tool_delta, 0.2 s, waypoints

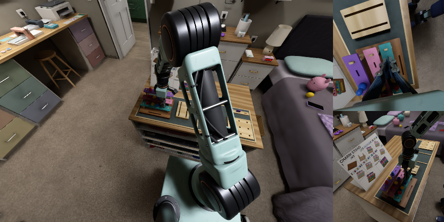R -22 627 483, 0 100 0, -23 0 -97, 3. Base. Camera 730, 0 83 56, 100 0 0

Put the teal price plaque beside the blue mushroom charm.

R500500505500500499497 B500500500
